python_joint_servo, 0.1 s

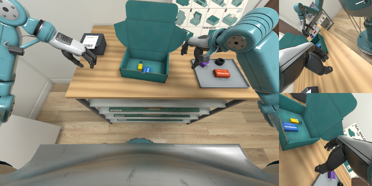R joints 53 44 -30 127 43 -95 28, 519 -226 109, 10 -9 -99, 95 31 6, 73, tips 15 3 124, 21 91 125, 4 91 125. L joints 57 45 -23 106 92 -98 -48, 479 232 113, 9 0 -100, 1 100 0, 29, tips 15 -25 125, 21 -69 125, 4 -69 125. Torso joints 219. Base. Head 0 62. Camera 170 0 433, 47 0 -88, 0 -100 0
right.servo_j([0.934, 0.772, -0.521, 2.213, 0.749, -1.652, 0.493])
right.gripper.move(0.073)
right.move_thumb(0.015, 0.003, 0.124)
right.move_index(0.021, 0.091, 0.125)
right.move_middle(0.004, 0.091, 0.125)
left.servo_j([0.991, 0.783, -0.398, 1.846, 1.602, -1.714, -0.832])
left.gripper.move(0.029)
left.move_thumb(0.015, -0.025, 0.125)
left.move_index(0.021, -0.069, 0.125)
left.move_middle(0.004, -0.069, 0.125)
torso.move(0.219)
base.move(0.000, 0.000, 0.000)
head.move(-0.001, 1.082)

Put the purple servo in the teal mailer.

right.servo_j([0.922, 0.770, -0.513, 2.191, 0.670, -1.692, 0.598])
right.move_index(0.021, 0.090, 0.125)
left.move_thumb(0.016, -0.025, 0.125)
left.move_index(0.021, -0.069, 0.126)
left.move_middle(0.004, -0.069, 0.126)
